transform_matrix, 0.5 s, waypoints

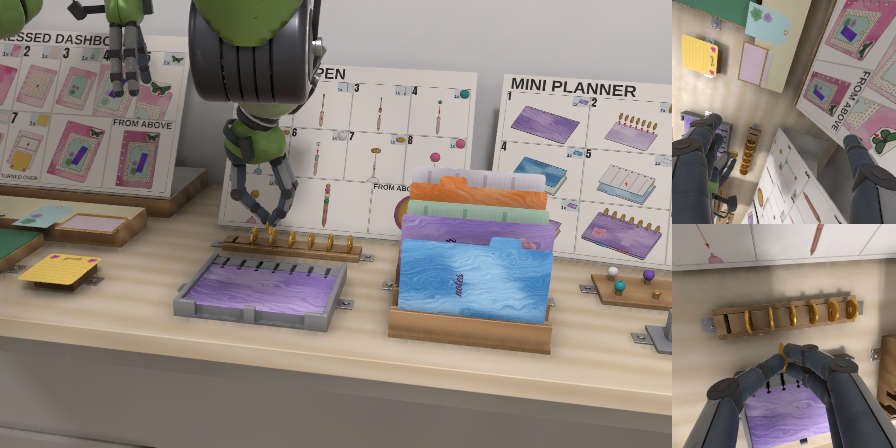R 566 -44 77, 12 -14 -98, 13 -98 16, 0, tips 0 -7 144, 12 8 146, -12 8 146. L 635 218 247, 0 -9 -100, 93 36 -3, 126, tips 0 75 145, 12 -74 147, -12 -74 147. Base. Camera -339 -434 434, 89 28 -35, 31 -95 3
right matrix: 0.985 0.128 0.115 0.566 0.144 -0.979 -0.143 -0.044 0.094 0.157 -0.983 0.077; gripper: 0.000; thumb: 0.000 -0.007 0.144; index: 0.012 0.008 0.146; middle: -0.012 0.008 0.146
left matrix: -0.360 0.933 -0.001 0.635 0.929 0.358 -0.090 0.218 -0.083 -0.033 -0.996 0.247; gripper: 0.126; thumb: 0.000 0.075 0.145; index: 0.012 -0.074 0.147; middle: -0.012 -0.074 0.147
base: 0.000 0.000 0.000

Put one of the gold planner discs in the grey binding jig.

right matrix: 0.986 0.127 0.111 0.520 0.142 -0.979 -0.148 -0.149 0.090 0.161 -0.983 0.064; thumb: 0.000 0.020 0.126; index: 0.012 -0.013 0.134; middle: -0.012 -0.014 0.134
left matrix: -0.360 0.933 -0.001 0.635 0.929 0.358 -0.088 0.217 -0.082 -0.032 -0.996 0.247
